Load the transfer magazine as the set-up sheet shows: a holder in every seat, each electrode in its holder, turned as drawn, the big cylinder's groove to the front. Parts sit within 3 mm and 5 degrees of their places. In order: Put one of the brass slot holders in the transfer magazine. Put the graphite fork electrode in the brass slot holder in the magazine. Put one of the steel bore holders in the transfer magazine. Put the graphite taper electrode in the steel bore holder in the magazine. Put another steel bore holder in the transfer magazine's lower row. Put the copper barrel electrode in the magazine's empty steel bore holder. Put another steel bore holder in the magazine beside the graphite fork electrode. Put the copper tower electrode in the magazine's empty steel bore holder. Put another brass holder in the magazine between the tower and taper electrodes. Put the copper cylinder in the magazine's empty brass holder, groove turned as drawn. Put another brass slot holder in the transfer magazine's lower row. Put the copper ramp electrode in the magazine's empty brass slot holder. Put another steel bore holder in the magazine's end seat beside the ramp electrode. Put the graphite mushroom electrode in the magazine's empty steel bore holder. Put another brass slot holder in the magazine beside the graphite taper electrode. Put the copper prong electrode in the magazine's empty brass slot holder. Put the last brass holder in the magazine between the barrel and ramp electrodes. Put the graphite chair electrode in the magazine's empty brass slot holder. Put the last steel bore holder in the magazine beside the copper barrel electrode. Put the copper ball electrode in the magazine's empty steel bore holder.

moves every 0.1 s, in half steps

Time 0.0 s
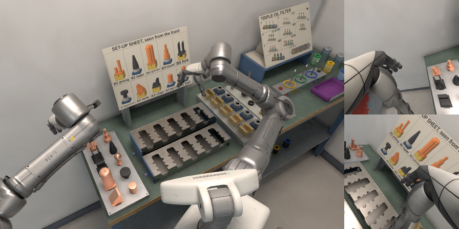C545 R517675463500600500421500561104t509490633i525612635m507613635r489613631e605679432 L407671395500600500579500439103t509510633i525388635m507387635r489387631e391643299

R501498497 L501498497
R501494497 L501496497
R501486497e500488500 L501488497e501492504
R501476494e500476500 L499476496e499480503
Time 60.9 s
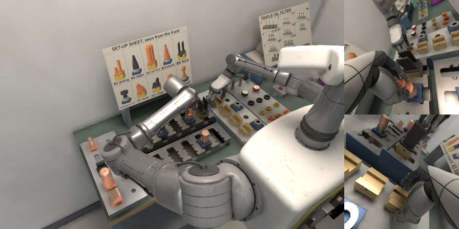C545 R558731505500600500413500450050t513517634i526584636m507584635r489543571e632663454 L517706464501600500450501413021t515469633i526432636m507431635r489453560e454667370

Ri500495500m500495500 Lt500500501i500499499m500499499
Rt500505499i499497499m500498499 L498488497t499504500i500494499m501495499r500500501
Rt501518497i499492498m499493498r500501498 L499470496t499508501i500489500m500490500r500502505
Rt502529493i499486497m499488496r500500497 L501446497t498510500i500489500m500488500r500501505
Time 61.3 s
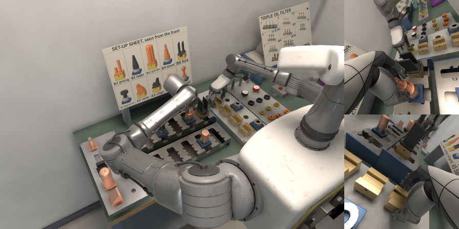C545 R558731505500600500413500450047t513519634i526582635m507583635r489544570e632663454 L517702463501600500450501414035t514475634i526423635m507423635r489454563e453666370

Rt502531492i499485497m499486496r500500497 L499426498t498510500i500490500m500489500r500501506
R498486497t503531492i498483497m500484496r500500497 L490422495500498500500t499508500i500493500m500493500r500501505
R498466497t502531492r500500497 L477432491499492498500r500502505
R498440497t502531492r500500497 L455452482496478493500
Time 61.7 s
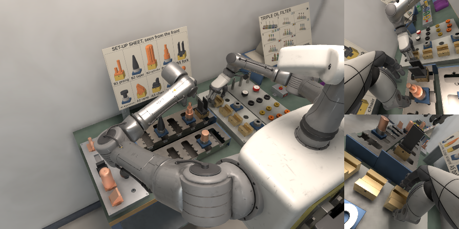C545 R558728506500600500413500450046t513519634i525582635m507582635r489543566e633662455 L514688463502600500453501412053t513484634i526415635m507415635r489456570e450659372

R496418498t502532492r500501497e511462514 L427468471493460485500r500501502
R478410500500508500500t502532492i499484497m499486496r500501497 L409484459494446480500
R451416506500518500500t502532492r500501497 L400494456495440477500
R423432507500532500500t502532492 L400502453496438476500
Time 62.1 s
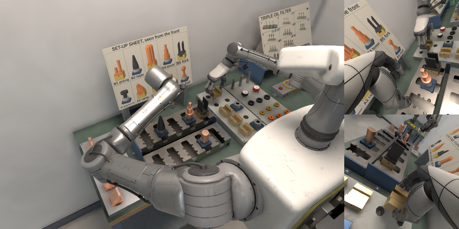C545 R552712507500600500409500457046t513519634i526582635m507582635r489545562e635656457 L497685455517599500490502401053t513485634i526415635m507414635r489457571e442663360

R405444504500544500500t502532492r500501498 L401506450498436475500e471534414
R398450497500554500500t502532492 L406510444501436476500
R398452485501558502500t502532492r500502499 L408510438503436479500
R403454472503558501500t502531492 L411514433506436480500
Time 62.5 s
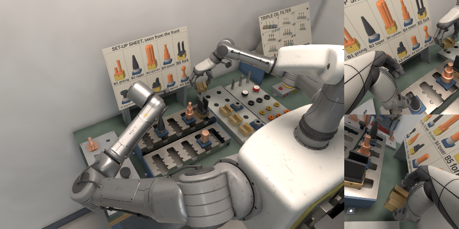C545 R532703506501600499400501494046t513520634i526582635m507582635r489546560e628654459 L478686445531594512535501406054t513485634i526415635m507414635r489457571e437671341

R410454461503558501500t502532492 L415518431510436479500
R416458447502560503500t502531492 L417522427513436480500
R422460439502560503500t502531491m500485495 L418524425514436481500
R429462424501558502500t502531492 L423526421515436483500
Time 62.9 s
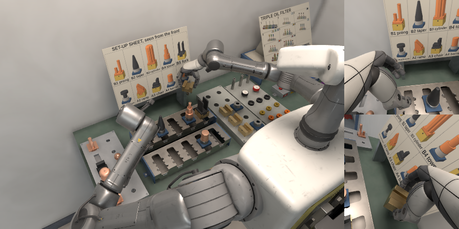C545 R515696496500600499406500535046t513520634i526582635m507582635r489547560e622657458 L461690432534587536572501431054t513485634i526415635m507414635r489457571e440682319

R439462413502558499500t502531492 L426528419517436486500
R446466402503558501500t502532492 L430528414518436488500e555558409
R454470396501556502500t502532492 L434528414520436490500e564558415
R462484391500552500500t502532492 L438528412522436493500e576558422
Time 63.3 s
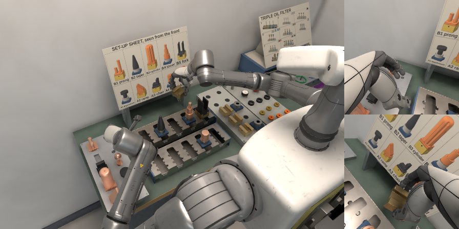C545 R504690476499600500428500569046t513519634i526582635m507582635r489547560e611664455 L445695415520578560595500469054t513485634i526415635m507414635r489457571e450693299

R472506391499548498500t502532492 L442528411524436496500e587558432
R480534399501540497500t502532492 L444530410523436499500e594554439
R486556409501532497500t502532492 L448534410522438500500e598548448
R492572429502520499500t502532491 L456540417518448502500e589538454
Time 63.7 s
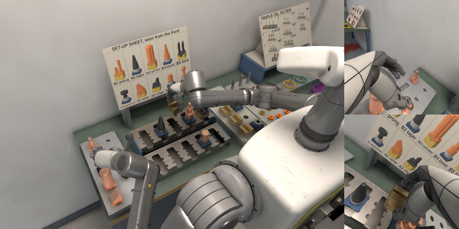C545 R500698457500600500449500586046t513519634i526581635m507582635r489547560e598673448 L432701398492567574599500512054t513485634i526415635m507414635r489457571e468704285

R499584458500510500500t502532491 L464546430514462503500e573524458
R504580483t502532491 L477548453507478503500e552514466
R504564495t502532491 L489548476504490502500e535508480
R503540498t502532491 L499536491501496502500e519506492
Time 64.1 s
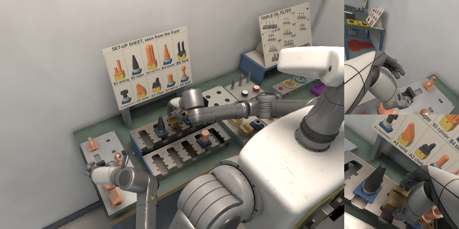C545 R500714453500600500451500587046t513520634i526582635m507582635r489547560e599682442 L427711389481563575597500525054t513485634i526415635m507414635r489457571e480707277

R502514499t502532492 L503518498
Rt502532492
R503494498t502532491
Rt502532491
Rt502532491
Rt502532491
R506496501t502532491 L506498501
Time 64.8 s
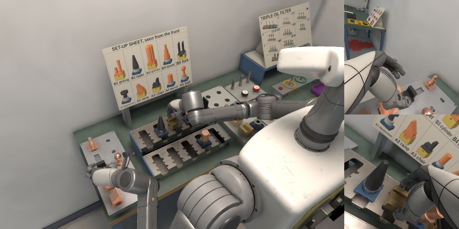C545 R500715453500600500451500587046t513519634i526582635m507582635r489547560e599683441 L427712389480563575597500526054t513485634i526415635m507414635r489457571e481708277

Rt502532491
Rt502532491
Rt502532491
Rt502532491
Rt502532491 Lt500499500i500501500
R503496498t502532491 L502508499t501495500i500504500m500504500
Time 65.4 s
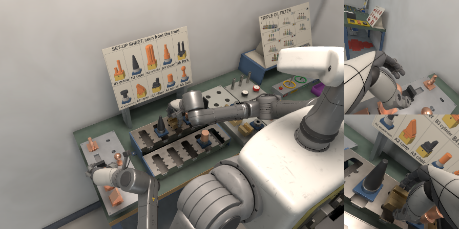C545 R500715454500600500451500587046t513519634i526582635m507582635r489547560e600683441 L427712390480563575597500526053t513484634i526415635m507414635r489457571e481708277

R505498497498502501500t502532491 L501524497i500505500
R505504497t502532491 L501542497t501495500i500504500m500504500
R503508498t502532491 L502552496t501496500i500504500m500504500e517504496
R502508499t503532491 L503548498t501496500i500504500m500504500e513504498
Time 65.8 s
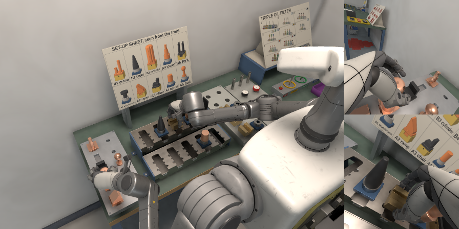C545 R500717453500600499451501587046t513519634i526582635m507582635r489547560e600684441 L427720390480563575597500526042t514478634i526420635m507420635r489457571e484709276

R502506499t503532491 L503536498t501496500i500504500m500504500e510502501
Rt503532491 L502518499t501496500i500504500m500504500
R504498499t503532491 L503506498t501496500i500504500m500504500
Rt503532491 Lt501496500i500504500m500504500
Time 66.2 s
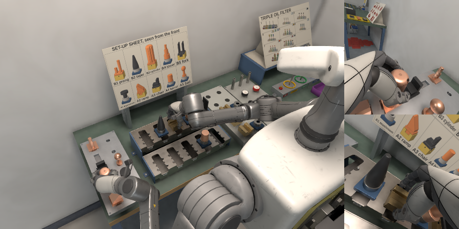C545 R500719453500600499451501587046t513520634i526582635m507582635r489547560e601684440 L427725390480563575597500526032t515474634i526426635m507425635r489457571e486709275

Rt503532491 Lt501496500i500504500m500501500
R502498499t502527493i498486497m499487496 Lt500501500i500504500m500499500
Rt501512498i499494499m500495499 L500496500i500504500
R503496498t500501500i500501500m500501500 L499494503i500504500
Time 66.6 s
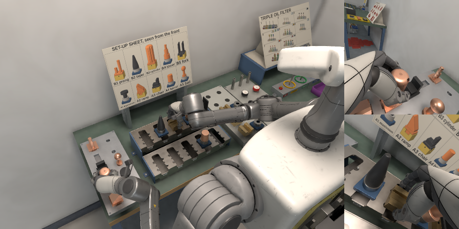C545 R500719454500600499451500587047t513519634i526582635m507582635r489547560e601684440 L427725390480563575597500526030t515474634i526431635m507424635r489457571e486709275

Rt500499500 L501496504i500504500
L502496503i500504500
Ri500501500m500501500 L502496503i500504500
Rt500498500i500502500m500502500 L502496506i500505500
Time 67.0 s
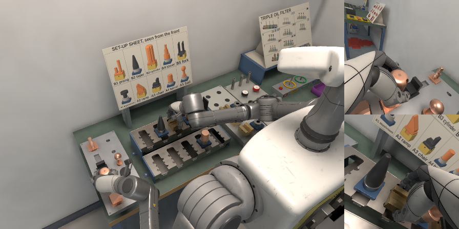C545 R500718453500600499451500587051t513517634i526584636m507584635r489547560e601684440 L427725390480563575597500526027t515474634i526436635m507424635r489457571e486709276

R503492501t499494500i500506500m500506500r500499502 Li500505500
R503484501t499492500i500508500m500508500r500497506 L502494506t501491498i499503499m500504499
R503476501r500497507 L502492503t502479495i498508496m499509497r500499498
R503470501i499502500r500498507 L504490502t503470490i497513494m499514495r500500497
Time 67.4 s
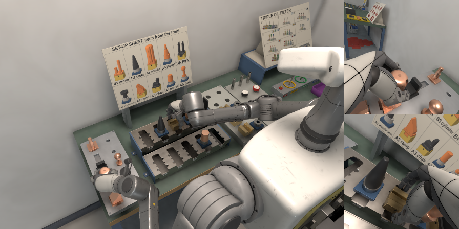C545 R500716453500600499451500587066t512510634i526592636m507592635r489544566e600683441 L427725391480563575597500526021t515471634i525439635m507428634r489456570e486709277

R504460499m499500500r500500505 L503488501t502471490i498513495r500500497
R506452498r500500503 L502486499t502473491i498512496m500512496r500500497
R512448497500498500500m500499500r500500502 L503482498t502474491r500499497
R519444497500496500500 L503480498t502473491
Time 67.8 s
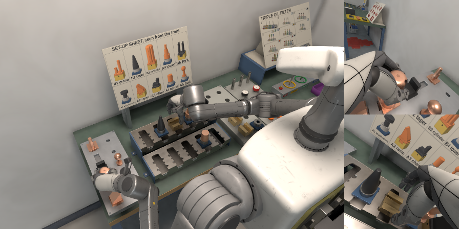C545 R501707454499600499451500587067t512509634i525592636m507592635r489544571e599681443 L427724391480563575597500526015t516467633i525441634m507431634r489455565e486709277

R528444499500492500500 L503478498t501474491m499509496r500499497
R533446500500486500500 L505476497t501474491
R538450499500482500500e531472525 L505472497t501474491r500499497
R539450498500482500500 L507464496t502475491
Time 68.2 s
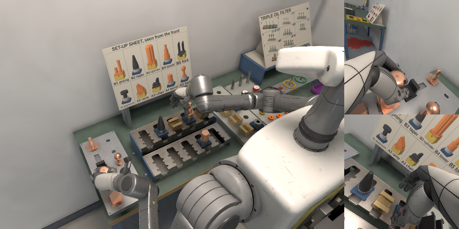C545 R506697454499600500444500583067t512509634i525592636m507592635r489543571e604677447 L427722391480563575597500526013t516466633i525442634m507431634r489453562e485709277

R544452498500480500500 L505458497t502475491e479496509
R547454498499478498500 L505456497t502475491r500501499e479494511
R549460499499476498500 L504446499t502475491e475494516
R550464501500474500500 L508430505t502475491e468494523
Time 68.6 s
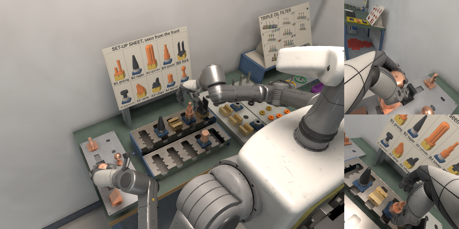C545 R515688454500600500432500573067t512509634i525592636m507592635r489543571e613671451 L427714391480562576597500526013t516466633i525442634m507431634r489452561e483708278

R552476500500474500500 L519422521497508499500t502475491e456494536
R555486500500474500500 L529422541497516499500t502475491e448490545
R557498499500472500500 L538426559497526499500t502475491e443486551
R558506501498472501500 L542430565497532502500t502475491e438482552
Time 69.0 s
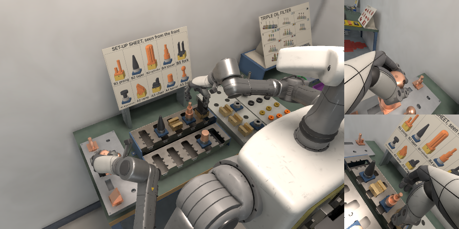C545 R525685454500600500419500558067t512509634i525592636m507592635r489543571e627668452 L431701399488563577599500516013t516466633i525442634m507431634r489452560e474707285

R559514500497470499500 L549434568497538502500t502475491e437478553
R559518500500470500500 L552440569497540499500t502475491e435474554
R559520500500470500500 L554442568497540499500t502475491e436470556
R558524498498472501500 L554444565498540501500t502475491e439468556
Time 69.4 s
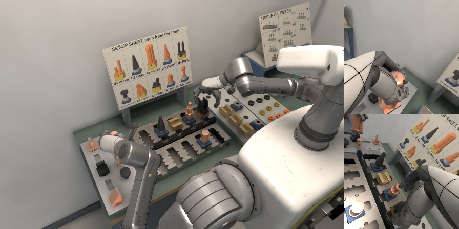C545 R536689454500600500408500540067t512509634i525592636m507592635r489543571e644665450 L442690414508563577599500489013t516466633i525442634m507431634r489452560e463703295

R557524499498472501500 L557444563498542501500t502475491e442464557
R557526499500472500500 L559444562498542501500t502475491e443462559
R556526497500472500500 L560444559497540502500t502475491e443458563
R556528497500472500500 L559444555497540502500t502475491e446456564
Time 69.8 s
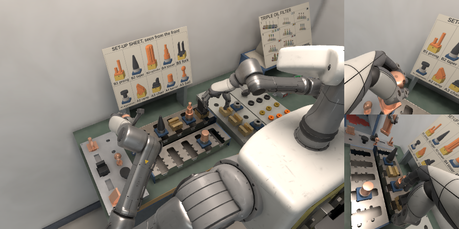C545 R547694454500600500402500521067t512509634i525592636m507592635r489543571e659661446 L454681428528564572593501462013t516466633i525442634m507431634r489452560e453696306

R554528498500472500500 L563446552498542501500t502475491e450454563
R555528500500472500500 L563446550498542501500t502475491e455454563
R554526498498474501500 L564448547498540501500t502475491e459452565
R556526497500474500500 L565450546498540501500t502475491e463450564
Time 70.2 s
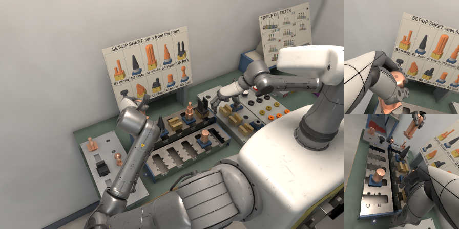C545 R558700455500600500400500501067t512509634i525592636m507592635r489543571e670655442 L468673438547564560578501437013t516466633i525442634m507431634r489452560e445688318

R556526497500472500500 L568458542498540501500t502475491e470454565
R554526498500472500500 L569464541499540503500t502475491e476456563
R554526498499472498500 L572472537499540503500t502475491e483460561
R553526497499472498500 L573478536499540503500t502475491e487462561
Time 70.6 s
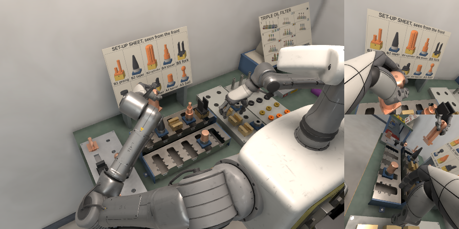C545 R569706455500600500402500481067t512509634i525592636m507592635r489543571e678647439 L483668447562565545557502418013t516466633i525442634m507431634r489452560e441681330

R553526497500472500500 L573486531499538503500t502475491e491466560
R553528497500472500500 L571490528499538503500t502475491e497468557
R551530498500474500500 L559502521498530501500t502475491e503480546
R548532497500474500500 L546518516500522500500t502475491e508492531
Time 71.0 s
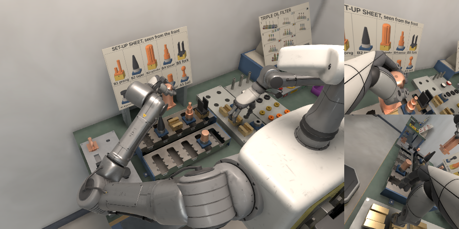C545 R579712455499600500407499462067t512509634i525592636m507592635r489543571e682643436 L498668453570566527535502406013t516466633i525442634m507431634r489452560e441676340

R543534496499478498500 L532546508501516502500t502475491e513512513
R537532495501484497500 L525564505501510502500t502475491e520524501
R526530495501492497500 L517572501t502475491e523532495
R517528496500496500500 L513566498501502502500t502475491e522530493
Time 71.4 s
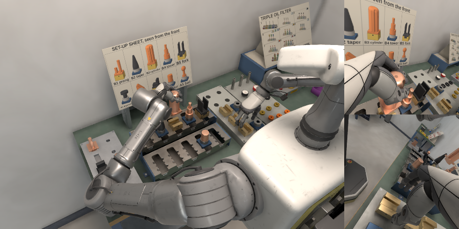C545 R587720455500600500413500451067t512509634i525592636m507592635r489543571e683643435 L504681455573565522527502404013t516466633i525442634m507431634r489452560e445681341

R509524496500498500500 L508554497t502475491e517522494
R504518495 L503534498t502475491e512512497
R502510496 L499514496499500503500t502475491e506504501
R499502496 Lt502475491e498498504
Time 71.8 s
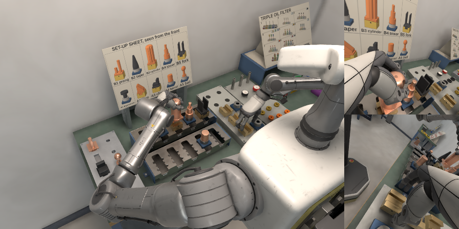C545 R588724455500600500413500451067t512509634i525592636m507592635r489543571e683646434 L506691455573565521526502403013t516466633i525441634m507431634r489452560e448686338

Lt502475491
Lt502475491
Lt502475491
Lt502475491
R499498496 L497490495t502475491
R497498495 L495490492t502475491
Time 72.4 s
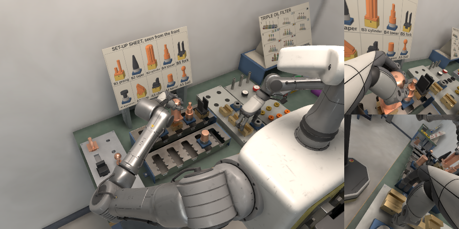C545 R588724455500600500413500451067t512509634i525592636m507592635r489543571e683646434 L505692455573565521526502403013t516466633i525441634m507431634r489452560e448686338

R496496493 Lt502475491
R498496494 L496490493498500504500t502475491
Lt502475491
Lt502475491
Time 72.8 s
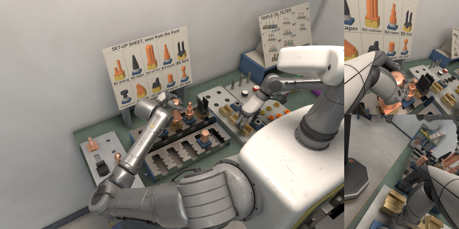C545 R588724455500600500413500451067t512509634i525592636m507592635r489543571e683646434 L505692455572566521526502403013t516466633i525441634m507431634r489452560e448685338

R501500497t500501500i500499500m500498500 L499490496501502504500t502475491
R501514497t500502500m500499500 L499492496503506508500t502475491
R499528496t500509500i500496500m500495500r500500498 L499494496502508511500t502475491
R499532496t500502500i500498500m500499500r499500500 L499502496t502475491
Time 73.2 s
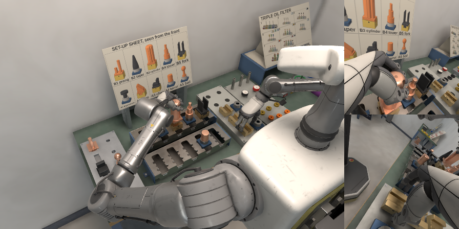C545 R588727455500600500413500451062t512512634i525590636m507590635r489543571e683648434 L505692455571568519523503403013t516466633i525441634m507431634r489452560e447684339

R499526496t500505500i500497500m500497500r500500499 L499510496t502475491
R502514496t500497500i500501500m500501500r500500501 L499516496t502475491
R501504494 L499514496t502475491
L497508495t502475491
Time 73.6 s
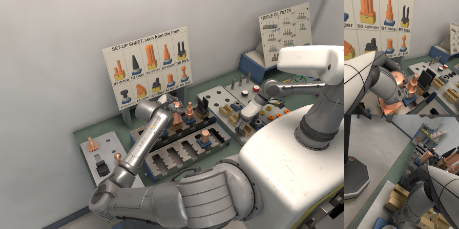C545 R588731455500600500413500451060t512513634i525589636m507589635r489543571e682650434 L506697455570569518522504402013t516466633i525441634m507431634r489452560e448686338

L497504495t502475491
L497496495t502475491
Lt502475491
Lt502475491
Lt502475491
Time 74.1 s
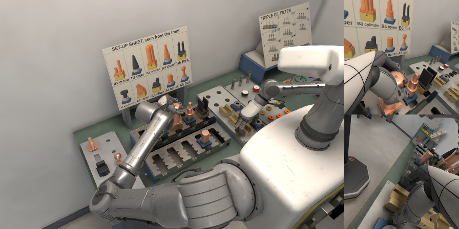C545 R588731455500600500413500451061t512512634i525590636m507589635r489543571e682651434 L505698455570569518522504403013t516466633i525441634m507431634r489452560e448686338

Rt500502500i500498500m500498500 L499502496500502500500t501482494i498508497m500506497
Rt501505500i500495500m500495500 L499500496t500495498i500502499m500502499r500500501
R501494497m500495500 L499500496500500500500t500501500i500499500m500499500r500500501
R499496498t501504500i500495500m500495500
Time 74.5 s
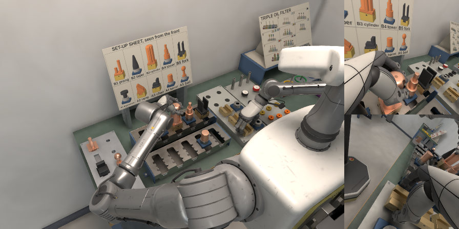C545 R588731455500600500413500451053t513516634i525585636m507585636r489543571e682650434 L505698455571568518522504402017t516468633i525440634m507430634r489452560e448686338

R499496498t501504500i500495500m500495500 Lm500499500
Rt501504500i500495500m500499500 L499500496t500500499i500499500m500499500
Rt500501500i500499500m500499500 L497500495t500502500i500497500m500497500
Rt501513498i500494499m500493498r500500498 Lt499508500i500489500m500492500r500501502
Rt502525495i499487498m499487496r500500497 L495494496t498513501i501481500m499487500r500503506
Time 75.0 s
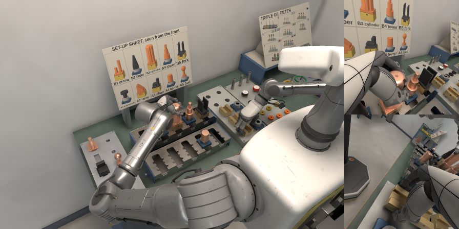C545 R588731455500600500413500451049t513519634i526583636m507583636r489544571e682650434 L505698455570569518522504402025t515471633i525435634m507425635r489453561e448686338

Rt502531492i499483497m499483495r500500497 L495476496t498514501i500480501m500487500r500503507
R501492497t502530492m499484495r500500497 L498454497i500487501r500502507
R501476497t503531492i498482496m499482495r500500497 L501428497t499503501m500498501
R498452497t503531491r500500497 L499414496r500501503
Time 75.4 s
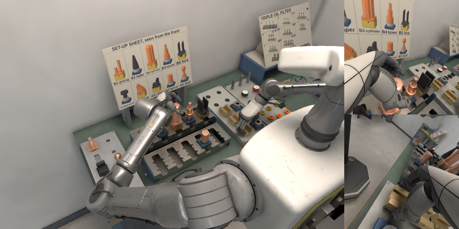C545 R588730455500600500413500451046t513520634i526582636m507582635r489544566e682650434 L505690455570569518522504402055t513485634i525415635m507413635r489456570e446683340

R495426496t503532491r500501497 L488420489499500503500t500499500m500502500
R487408492t503532491r500501497 L470440479499498506500m500501500
R464408481t503532491r500501497 L448468464498496511500
R440420470t502532491 L431494452495494518500
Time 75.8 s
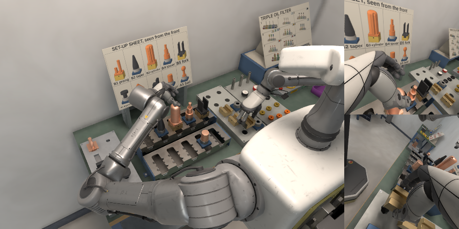C545 R585714454500600500413500451046t513519634i525581635m506581635r489545562e683642435 L499678452567572519523504403053t513484634i525415635m507414635r489457571e440676339

R417434461t502532491m500484495r500501498 L420516440493492522500e459466441
R407442456t502532491 L416528433492490524500e461470430
R401446454500498500500t502532491r500502499 L418536429492490524500
R402446452t502532491 L425540425492492524500
